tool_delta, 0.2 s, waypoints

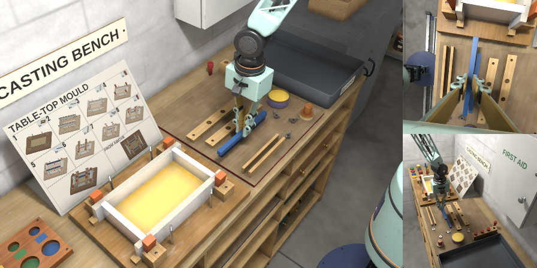R 135 897 948, 0 100 0, -75 -1 66, 14. Camera 996, 0 70 72, 100 0 0

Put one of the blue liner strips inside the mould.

R550510473501500500494
